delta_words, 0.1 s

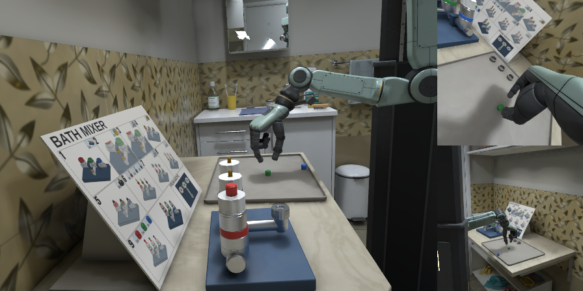R 137 268 938, 0 100 -1, -98 0 -18, 15, tips 20 33 148, 21 80 150, 8 52 90, -13 48 80. Base. Camera 337, -2 23 97, 100 7 0

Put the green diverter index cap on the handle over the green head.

R left 3 down 3 away 2 tipaway 0t500500500i500500500m500500500r500500500 B500500500
